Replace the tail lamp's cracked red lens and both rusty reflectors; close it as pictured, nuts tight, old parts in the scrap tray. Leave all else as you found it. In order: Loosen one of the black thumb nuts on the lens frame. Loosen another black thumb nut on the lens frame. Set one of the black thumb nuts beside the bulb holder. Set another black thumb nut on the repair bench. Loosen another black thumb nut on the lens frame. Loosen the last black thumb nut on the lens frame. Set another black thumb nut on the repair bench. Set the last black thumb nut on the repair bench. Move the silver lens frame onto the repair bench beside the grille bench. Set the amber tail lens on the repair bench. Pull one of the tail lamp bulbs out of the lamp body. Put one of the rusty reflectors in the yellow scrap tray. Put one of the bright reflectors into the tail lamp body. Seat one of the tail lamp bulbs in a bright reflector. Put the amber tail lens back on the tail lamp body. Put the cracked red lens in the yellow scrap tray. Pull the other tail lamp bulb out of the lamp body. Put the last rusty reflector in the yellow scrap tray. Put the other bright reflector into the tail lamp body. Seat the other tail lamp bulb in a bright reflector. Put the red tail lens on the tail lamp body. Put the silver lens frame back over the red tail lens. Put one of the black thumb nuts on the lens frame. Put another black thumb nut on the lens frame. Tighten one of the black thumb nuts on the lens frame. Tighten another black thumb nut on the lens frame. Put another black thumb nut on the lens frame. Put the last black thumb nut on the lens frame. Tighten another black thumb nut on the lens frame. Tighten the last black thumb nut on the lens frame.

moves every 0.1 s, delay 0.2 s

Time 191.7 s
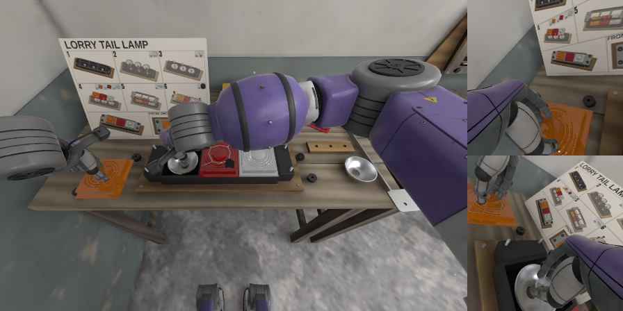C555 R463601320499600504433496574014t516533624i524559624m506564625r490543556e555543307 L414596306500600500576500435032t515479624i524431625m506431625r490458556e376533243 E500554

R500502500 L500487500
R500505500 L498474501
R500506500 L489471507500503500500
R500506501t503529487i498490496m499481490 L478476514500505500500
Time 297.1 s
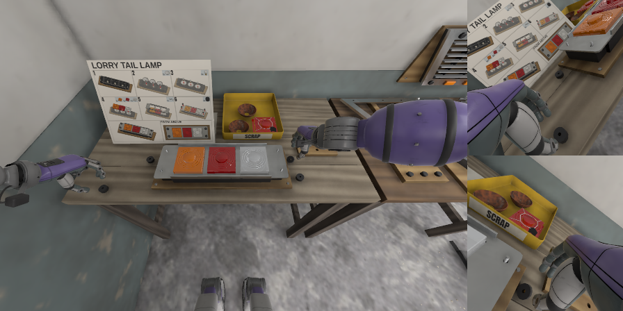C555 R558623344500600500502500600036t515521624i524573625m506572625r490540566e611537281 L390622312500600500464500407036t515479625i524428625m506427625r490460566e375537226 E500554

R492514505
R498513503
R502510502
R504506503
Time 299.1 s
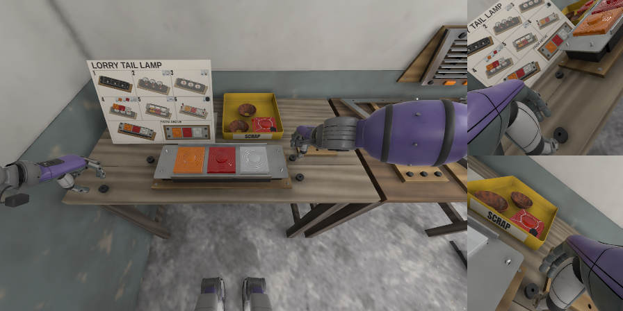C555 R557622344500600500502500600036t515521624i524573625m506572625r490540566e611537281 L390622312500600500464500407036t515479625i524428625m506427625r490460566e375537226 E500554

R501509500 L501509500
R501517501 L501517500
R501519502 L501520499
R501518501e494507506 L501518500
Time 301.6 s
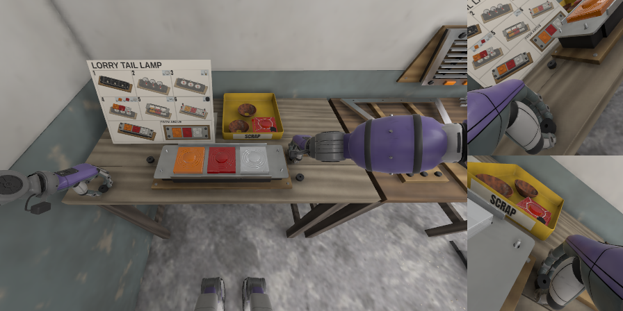C555 R557634344500600500502500600019t515530624i524564625m506564624r490540561e608543284 L390634312500600500464500407018t515471624i524437625m507438625r490460560e375537234 E500554

R500490500t502516495i498491497r500501497 L500490500
R500481500t502517495 L500481499r500499499
R500473500i498490497 L500473499
R500467500t502518495r500501499 L500467500
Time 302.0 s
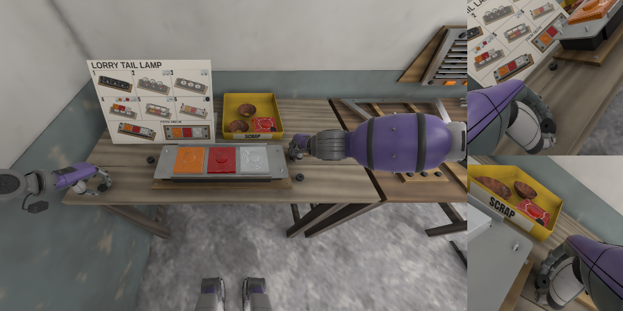C555 R557632344500600500502500600019t515529624i524563625m506563625r490541558e609542283 L390632312500600500464500407018t515471624i524437625m507438625r490459557e375537233 E500554

R500467500t502519494 L500467500r499499499
R501472500m499492497r500502499 L500473500
R500480500 L500480500
R500490500t502520494i498489497 L500489500
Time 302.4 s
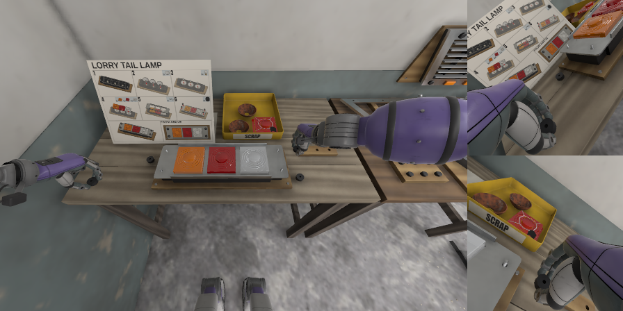C555 R557621344500600500502500600019t515529624i524563625m506563625r490542556e612536281 L390621311500600500464500407018t515471624i524437625m507438625r490458556e375537224 E500554

Ri498489496
Rt502520493i498488496m500491496
Rt502520493
R498500500500499500500 L501500501500498500500
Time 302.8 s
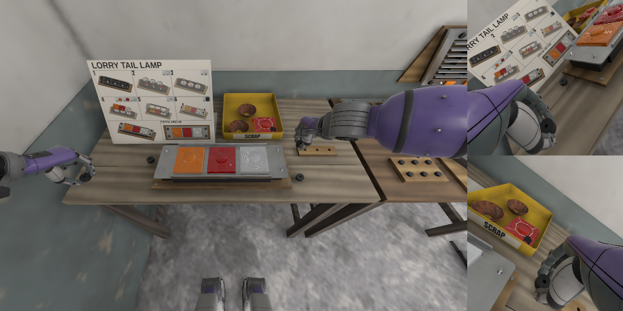C555 R557613344500600500502500600018t515530624i524564625m505563625r490543556e613533279 L390613311500600500464500407018t515471624i524437625m507438625r489457556e375536222 E500554

R492500499500492500500 L508500502499490500500
R486500499500485500500e497495504 L515501503499482500500
R483500499500481500500 L519501503500478500500
R481500499500480500500e497499504 L520500504500475500500
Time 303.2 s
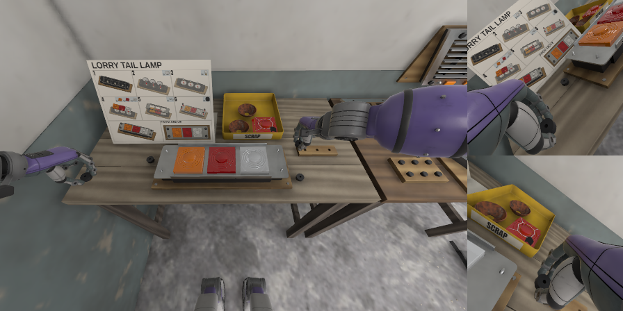C555 R556613344500600500497500600018t515530624i523563625m505563625r490543556e613533279 L392613312500600499470499405018t515471624i524437625m507438625r489457556e375536222 E500554

R481500499500480500500e497503503 L519499504500475500500
R480500499500478500500 L521499505501474500500
R481501499500479500500 L524500506500470500500
R481502499500480500500 L527500507500464500500
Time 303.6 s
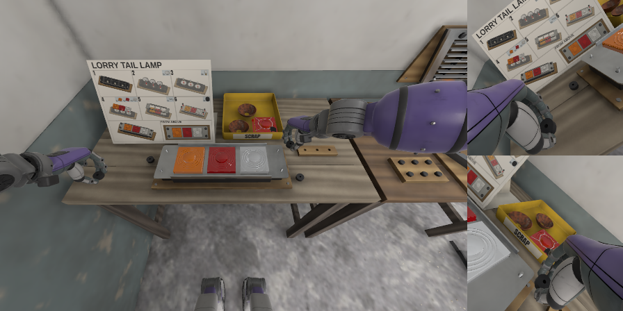C555 R548614344500600500468500595018t515530624i523563625m505563625r490543556e611532281 L400614313500600499504499400018t515471624i524437625m507438625r489457556e375537225 E500554

R486502500500485501500 L530499507501460501500
R493501500500492501500 L535500508500455500500
L538501508500454500500
L538501507499453501500
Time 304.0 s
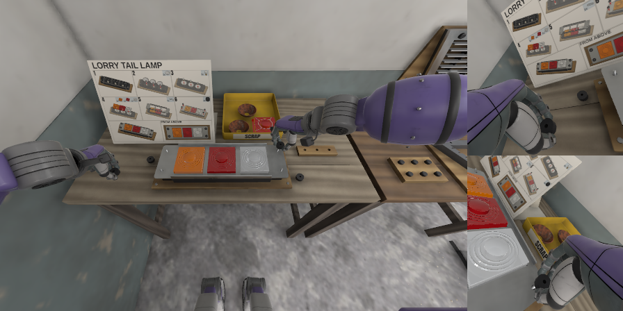C555 R540614343500600500443500582018t515530624i523563625m505563625r490543556e608530286 L411614316500600500553500415018t515471624i524437625m507438625r489457556e376536245 E500554

L538501507498453500500e545509573
L538501507499453500500e546510560
L536501506499456500500e543513546
Rt501520493m501492497 L530502505498464500500e533519528
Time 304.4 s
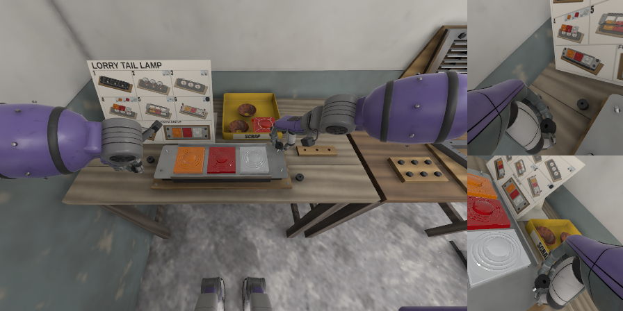C555 R540615343500600500441500581018t515530624i523563625m505563625r490543556e607530286 L425614319500600501592500460018t515471624i524437625m507438625r489457556e390538279 E500554

L522503504499473500500e522526514
L510502502499487500500e509518504
hold
hold
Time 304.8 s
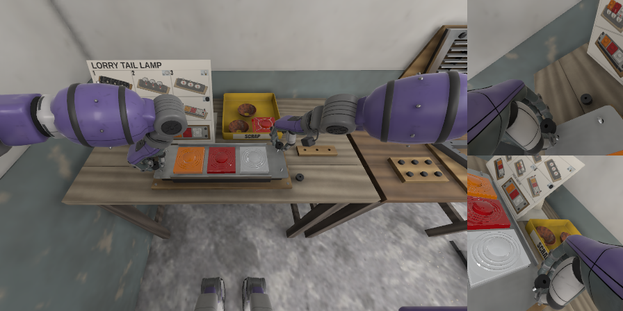C555 R540614343500600500441500581018t515530624i524563625m506563625r490543556e607530285 L440614322499600501597500523018t515471624i524437625m507438625r489457556e404546293 E500554

R500503500 L501503499
R500508500 L502508498e500509497
R500510500 L501509498
R500508500 L500508499
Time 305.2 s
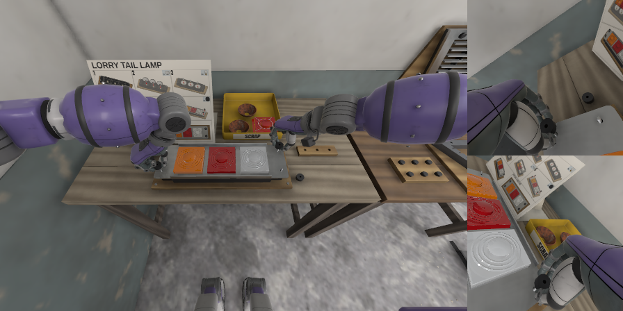C555 R540615343500600500441500581018t515530624i524563625m507563625r490543556e608530286 L441615322500600500597500526018t515471624i524437625m507438625r489457556e405548293 E500554

L500505500
R500501500
hold
hold
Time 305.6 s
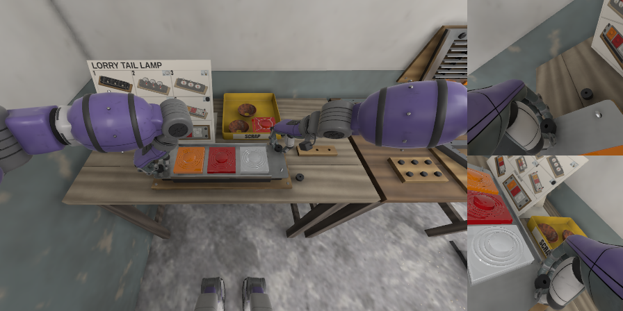C555 R540618343500600500441500581018t515530624i524563625m507563625r490543556e607532286 L441618322500600500597500526018t515471624i524437625m507438625r489457556e406551292 E500554

R500501499499519499500 L500500500500519499500
R500501500499539499500e498522502 L499500499500539499500
R500501500501550500500 L498500499501548500500
R500501500501555500500 L498500500501552500500e476484482
R500501501500557500500t504520493i498488496m499491497 L498500500500555500500m499508497
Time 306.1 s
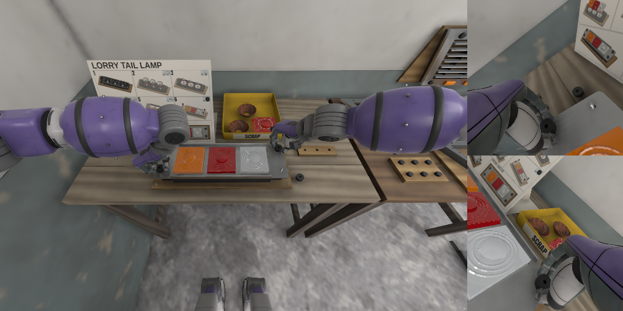C555 R540618343500600499457501590018t514530624i524563625m507564625r490543556e607537286 L441618322500600500600500506018t515471624i524437625m507438625r489457556e403549291 E500554

R500501501500557499500e462514529 L498500500500556500500
R500500500500558499500 L498500500500556500500
R500500500500558499500 L498500501500556500500e468484454
R500501500500556499500e459507521 L498500501500555499500
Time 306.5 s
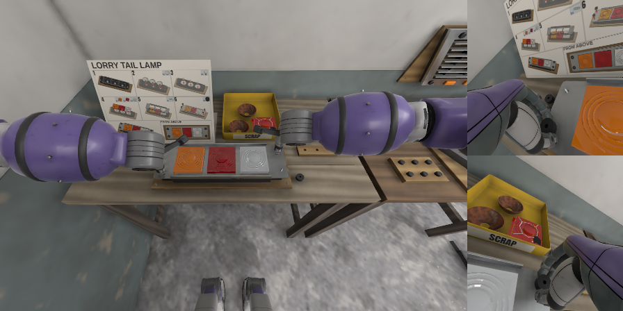C555 R540618343499600500545501589018t514529624i524562625m506563625r490543556e595544295 L440618322500600500568500426018t517471624i524437625m506439625r489457556e391542280 E500554

R500501500499555499500e458489522 L498500501500554499500
R500501500499550499500e462479519 L498501500500549499500
R500500500500541499500e470481514 L498500501500540499500
R500500500500535500500e477486509 L499500501500535499500t499479493e498487496
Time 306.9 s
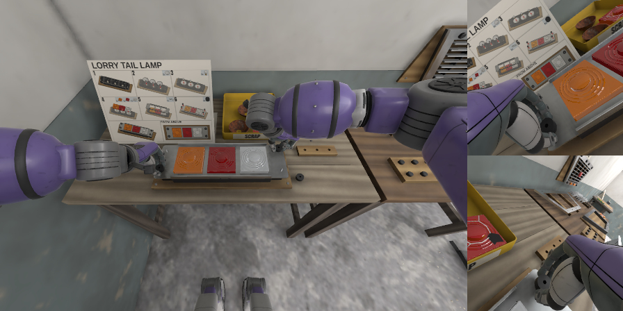C555 R540618343499600500597501525018t515529624i524562625m506563625r490543556e578546305 L440618322499600499491499400017t517470624i524436625m506439625r489457556e380536262 E500554

R500500500500533500500 L499501500500532499500
R500500500500528500500e487497504 L499500501500527499500
R500500500499522500500t504522493 L499500501500522500500
R500500500500520500500 L498500502500519500500
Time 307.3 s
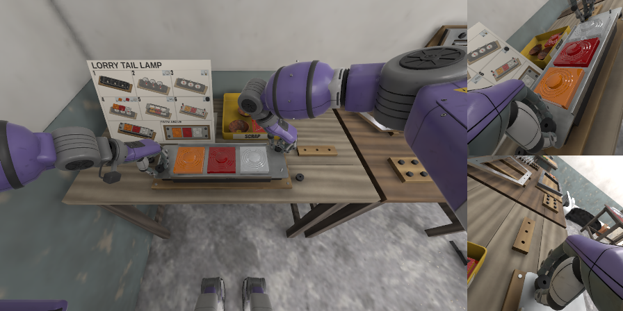C555 R540618343500600500595500469018t514529624i524562625m506563625r490543556e568541309 L440618322500600499440499420017t516470624i524436625m506438625r489457556e379531260 E500554

R500500500500520500500 L498500502500519500500e502503505
R500500500500520500500 L499500502500520500500
R500501500500527500500 L499500502500526500500t499480493e501520503
R500501500500536500500 L499500502500536500500e504523509
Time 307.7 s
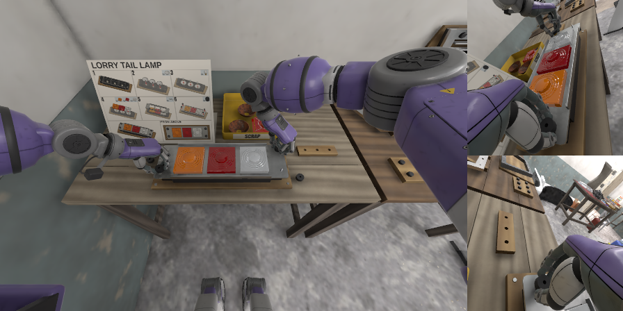C555 R540618343500600500582500443018t515529624i524562625m506563625r490543556e565541310 L440618322500600500420500440017t516470624i524436625m506438625r489457556e381527264 E500554

R500500500500543500500 L499500502500543500500
R501501500500549501500 L500500502500549499500
R501501500500555501500e517505494 L501500502500554499500
R501501500500555500500 L501500501500555500500
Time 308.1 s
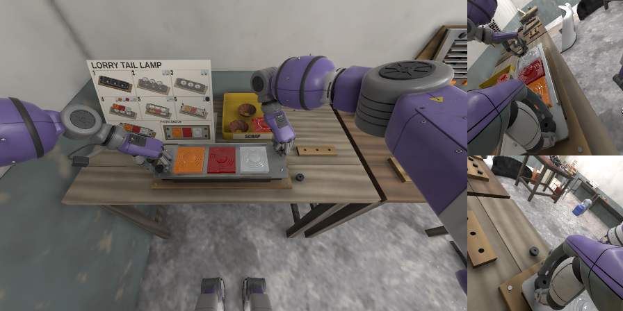C555 R540618343500600500540500409018t515529624i524562625m506563625r490543556e564545309 L440618323499600500401499490017t516469624i524435625m506438625r489457556e383535268 E500554

R501501500500555500500 L501500501500555501500e532503540
R501501500500556501500 L501500501500555501500
R501501500500557501500 L501500500500556501500e533499533
R500500500501556500500 L501500500500555501500
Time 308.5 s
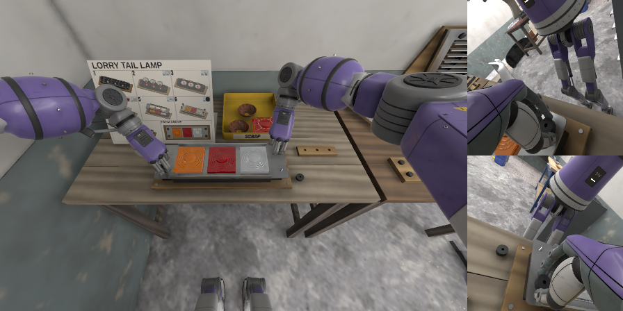C555 R540618343501600500460500409018t515529624i524562625m506563625r490543556e575548306 L441618323501600501425500566017t515469624i524436625m506438625r489457556e394538284 E500554

R500501500501557500500 L501500499500556501500e529496523
R501501500501556501500e544496465 L501500499500556501500
R501501499501555501500 L501500499500554501500
R501500499501545501500 L501500499500544501500
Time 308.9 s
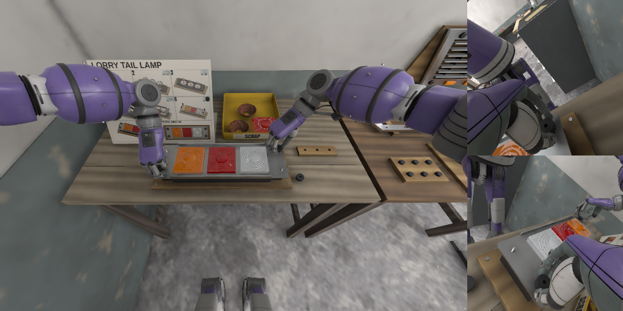C555 R540618343501600500405501470018t515529624i524563625m506563625r490543556e596547295 L441618322501600501497499600017t515470624i524436625m506438625r489457556e406537295 E500554

R500500499501536501500 L500500499500536501500e508493506
R500501500501531500500 L500500499500531501500
R500500499501524500500 L500500499500524501500
R500500499501512501500 L500500500500512500500
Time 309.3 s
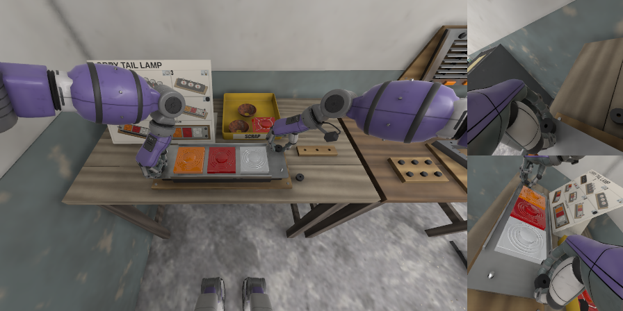C555 R540618343501600499407501538018t516530624i524563625m506563625r490543556e607542285 L441618322501600500561500579018t515470624i524437625m506438625r489457556e412535299 E500554

hold
R500500500500500500500
hold
Rt502512497i499493498m500496499 Lt499488497i499507498m500505498
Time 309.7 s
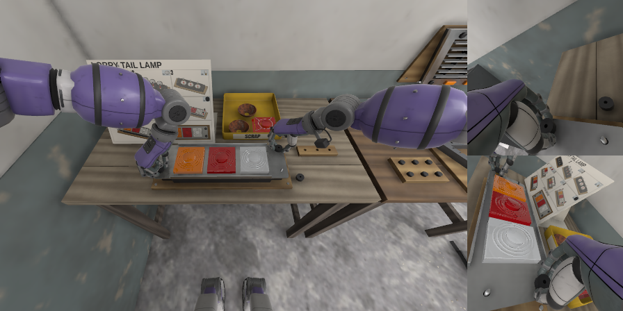C555 R540618343500600500418500557018t516530624i524563625m506563625r490543556e609540283 L441618322500600500577500564018t515470624i524437625m506438625r489457556e412533300 E500554

R499500500500498500500t500501500i500499500m500499500 L499500501500499500500t500499500i500501500m500501500
R500500500500497500500t500499500i500501500m500501500 L498500501500497500500t500501500i500499500m500499500
R500500500500495500500t500499500i500502500m500502500 L499500501500495500500t500501500i500498500m500498500
R500500500500491500500t500499500i500502500m500502500 L499500501500491500500t500501500i500497500m500498500
R499500500500485500500t500498500i500502500m500503500 L499500501500485500500t501502500i500497500m500497500
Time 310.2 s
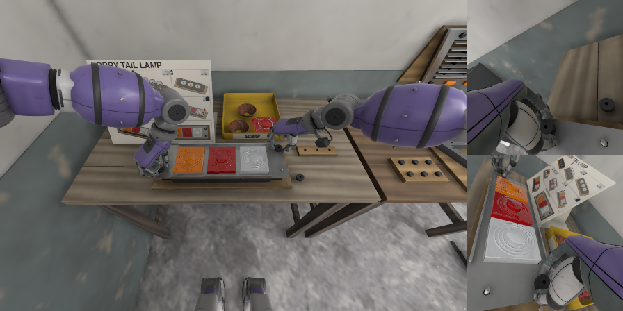C555 R540618343500600500416500555022t516528624i524565625m506564626r490543556e609540284 L441618322500600500575500566021t514473624i524436625m506437625r489457556e412533300 E500554

R500500500500477499500t500495500i500505500m500506500r500498503 L500500500500477500500t501505500i500496500m500493500r500501503
R500500500500465499500m500505500r500499505 L500500500500465500500i500496500r501502506e496504497
R500500500500455500500t500497500r500499505 L500500500500456500500t500502500m501496500r501503507
R499500501500449501500r500499506 L500500500500451500500r501501506
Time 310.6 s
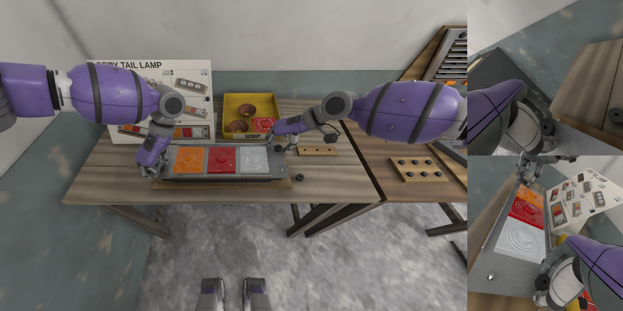C555 R540618343501600500406500535027t516526624i524567625m506568626r490543556e607542285 L441618322500600500559500581027t515475624i524432625m506433625r489457556e411535299 E500554

R499501500500445500500r500499505 L499501500500447500500r500500504e480506486
R499500500500442499500r500499504 L499500500500444500500i499500500r500500503
R500500500500440499500 L499500500500442499500e471502475
R500500501500441499500r500499501 L500500500500443499500
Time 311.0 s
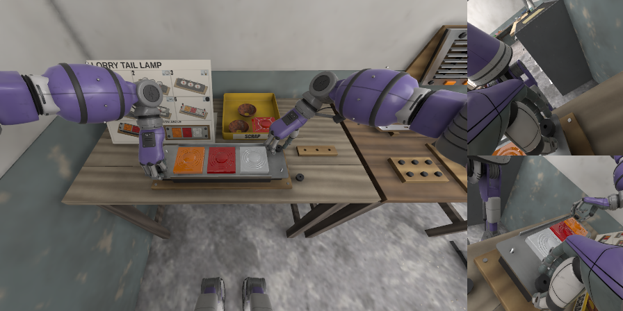C555 R540618343499600500412499453033t515523624i524571625m506571626r490541564e595548295 L441618322499600500479500598033t515477624i524429625m507429625r490460565e405538295 E500554

R500500501500440498500 L500500500500442500500
R500500500501442498500 L499500499500444500500e468496461
R501499500501441498500 L500499500501443499500
R502500501501445498500 L501499499501447499500
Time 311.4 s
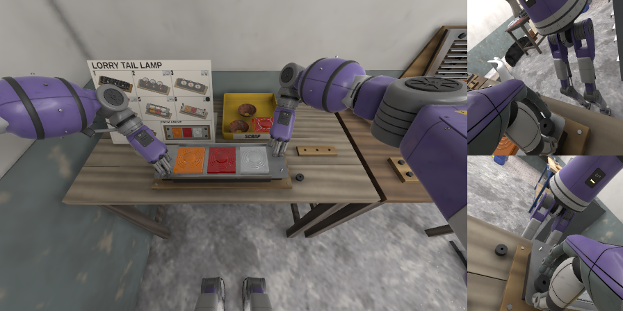C555 R540618343498600500481499402033t515523624i524571625m506571626r490540566e573549306 L441619322499600499412499547032t515477624i523429625m507429625r490460566e393539282 E500554

R501500501501451498500 L500499499501452500500e481491466
R501500501501457498500e496486503 L500499500501458500500
R501500501501465499500 L501499500501466499500
R500500501500470500500 L501500499501471499500
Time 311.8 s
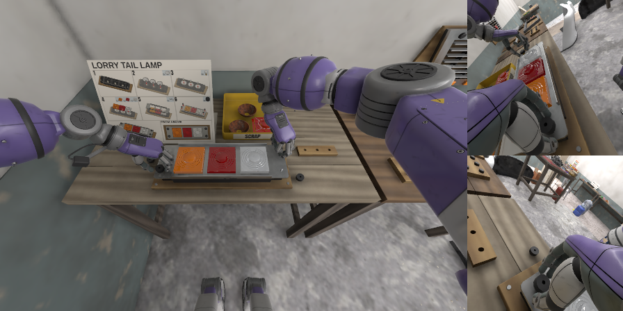C555 R540618343499600500556500417033t515523624i524571625m506571626r490540566e565545309 L440618322499600499404499472032t515477624i523429625m507429625r490460566e382535266 E500554

R500500500500473500500 L501500499500474500500
R500500500500474499500 L501500500500474500500
R501500501501473499500 L501500500500473500500
R501500500500472500500 L501500499500473500500
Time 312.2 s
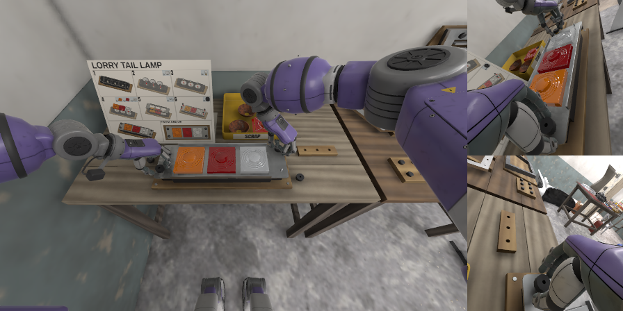C555 R540618343500600500587500451033t515523624i524571625m506571626r490540566e565541310 L440618322499600500425499434032t515477624i523429625m507429625r490460566e380533260 E500554

R500500500500472500500 L500499500500471500500
R500500500500471500500 L500500501500470500500
R500500500500463500500 L500500501501462500500
R500500501500454500500 L500500501501454500500
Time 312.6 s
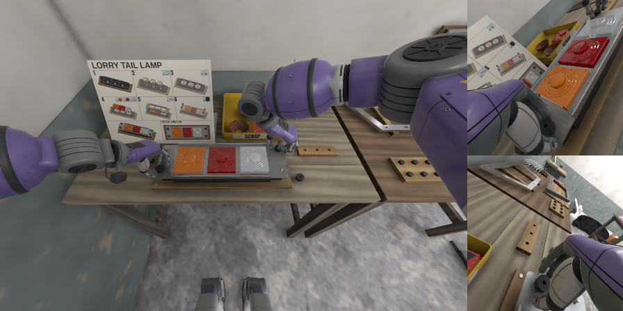C555 R540618343500600500600500490033t515523624i524571625m506571626r490540566e568537309 L441618322500600499458499409032t515477624i523429625m507429625r490460566e379536257 E500554

R500500500500447500500e525480492 L500499501501447500500
R500500499500444501500e534485486 L501500501500444500500e524514545
R501500500500443501500e542492480 L501500500499443501500
R501500500500442501500e548500473 L500500500499442501500
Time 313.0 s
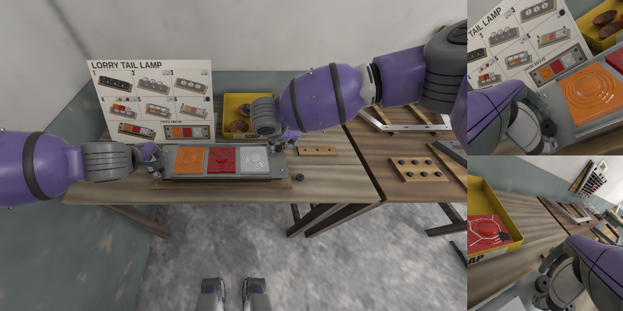C555 R540618343501600500581500559033t515523624i524571625m506571626r490540566e576530307 L441618322501600500527500404032t515477624i523429625m507429625r490460566e382541265 E500554

R500501499500442500500e551510467 L500501499499442501500
R500500500500443500500e547512465 L501500500499444502500
R501500501500443501500 L501501500498444501500
R501501501500443501500 L501501499498444500500e525504522
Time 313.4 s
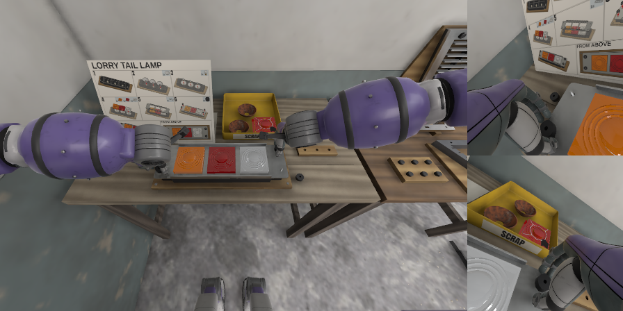C555 R539618343501600499507501600033t515523624i524571625m506571626r490540566e595530297 L440618323501600501591499458032t515477624i523429625m507429625r490460566e395548283 E500554

R501498502501460502500 L500500499499459501500e517491518
R501497503501483502500 L500499500499482501500
L500500500499496500500
hold
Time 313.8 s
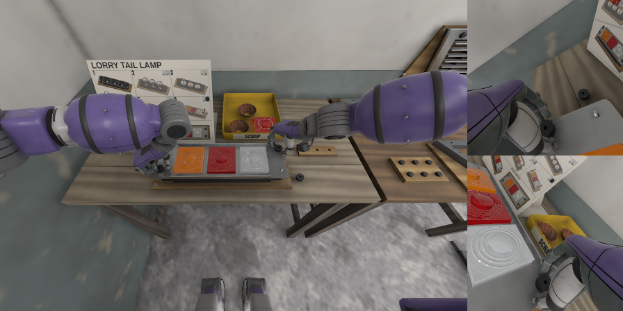C555 R540618343500600501442500581033t515523624i524571625m506571626r490540566e603525289 L441618322500600501597500524032t515477624i523429625m507429625r490460566e405550291 E500554

Ri499499500m500499500 Lt500499500m500501500
Rt500505500i499495500m500494500 Lt500495500i500505500m500505500
R500500501500502500500 L500501500500502500500t500495500e501494501
R500500500500504500500t499505500i500495500m500494500e503507498 L500500500500504500500t500495500i500505500m500505500e501491502
R500500500500506500500t499504500i500495500m500496500e505511496 L500500500500505500500t500500499i500505500m500505500e500491502
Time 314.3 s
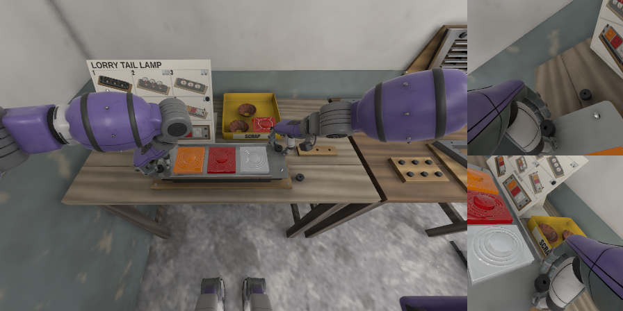C555 R540618343500600500441500581031t516523624i524569625m506569626r490540566e603524289 L441618322500600500597500525030t515476624i523430625m507431625r490460566e405550292 E500554

R500502499499510500500t500503499i500499499m500498499e507518495 L500501499499509500500t501496499i500501500m500501499e498494500
R500500500500515500500t501510497i500496498m500495497r500501498 L500499500500516500500t501489497i500503499m500504498r500500498
R500501500500529500500t502517494i499493497m500492496r500500497 L500500500500529500500t501483496i499505498m499506497r500500497
R500500500500546500500t503520494i499491498m500490496r500500497 L499500500500545500500i499506498e483488488
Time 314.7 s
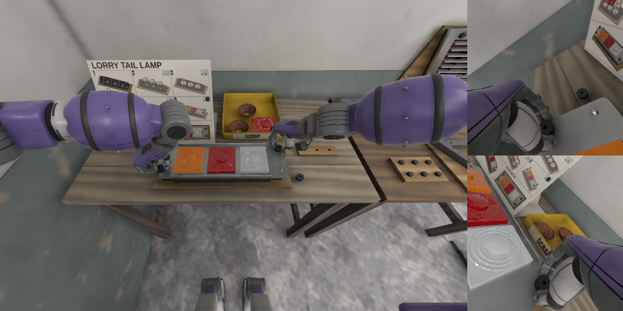C555 R540618343500600500449500586022t515527625i523564626m506564626r490540566e605529288 L441618322500600500599500516022t515474624i523436625m507436626r490460566e405547293 E500554

R500500500500556500500i498491497r500500497 L499500500500555500500t500484495i499507498m500507497r500500497
R499500501500558499500t502520494i498489497m499489496r500500497e467514528 L498500500501557499500t500482495i499508498m500508497r500500497
R499500501500559499500r500500497 L498500500501557499500t500479493i499509497m500509496
R500500501500560499500m499490496r500500497 L499499500500558500500m500509497r500500497
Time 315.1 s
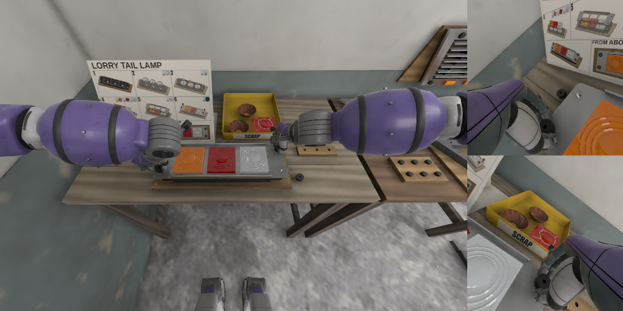C555 R540618343499600499508501600019t515530624i524564625m507563625r490540562e601538291 L441618323500600500590500457019t516471624i523437625m506437624r490460563e399543288 E500554

R500500500500558499500 L499499500500558500500m500508497
R500500500500558499500t503521493i499491498r500501498e459509519 L499500500501558499500r500499497
R500500500499554499500e461495518 L498499500501553499500
R500500500499547499500e466485516 L498499500501546499500
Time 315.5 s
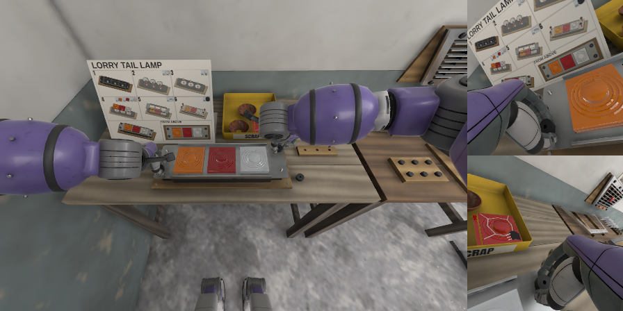C555 R540618343499600500582501557018t515529624i523563625m505562625r490540559e585545302 L441618322500600499526499404018t516471624i523437625m506437625r490460559e385538271 E500554

R500500500500542499500i498491497m500491497r500501499e471483512 L499500500500542499500t499480493r500499499
R500500500500534500500e480490507 L499499501500534499500
R500500500500526500500 L500499501501526499500
R500500500500520500500m500491496r499501499 L500500501501521499500m499510496r499499499
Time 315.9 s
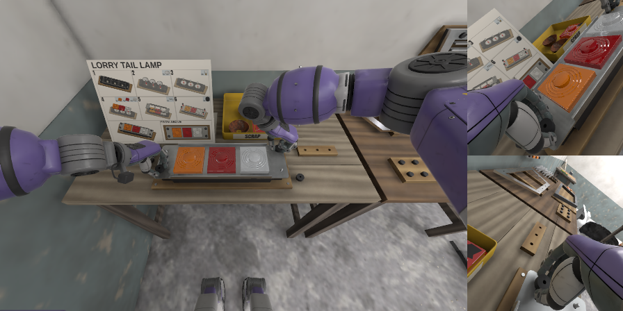C555 R540618343500600500599500488018t515529624i524563625m506562625r490542557e570541308 L441618322499600499456499410018t516470624i524436625m506436625r490459557e379533259 E500554

R501500500500520500500e492499502 L499499501500520500500
R501500500500520500500 L499499502500519501500e504493509
R500500500500521500500 L499500502500520500500
R500500500500525500500 L499499502500525500500e499517500
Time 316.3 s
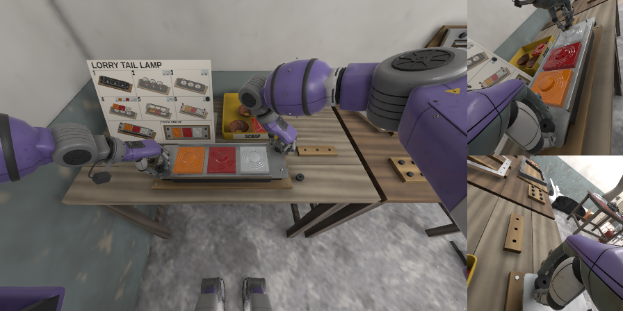C555 R540618343500600500589500454018t515529624i524563625m506562625r490543556e566541309 L441618322500600500427500431018t516469624i524436625m506436625r489457556e381527263 E500554

R500500500500530500500 L499499502500530500500t498481494i498510497e501522503
R500500500500532500500 L500499501500532499500e503521506
R501500500500537501500 L500499501500537499500
R501500500500547501500 L500499501500547500500
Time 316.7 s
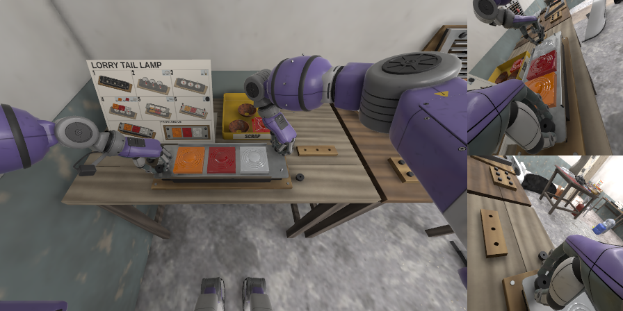C555 R540618343500600500565500424018t515529624i523563625m506562625r489543556e564543310 L441618322499600500408499462018t516469624i524436625m505436625r489457556e381532264 E500554

R500500500500555500500 L500500502500555500500
R500500500500559500500 L500500501500558500500e529505543
R501500500500559501500 L501499501500558500500
R501500500500559501500 L501499501500559500500e535501538
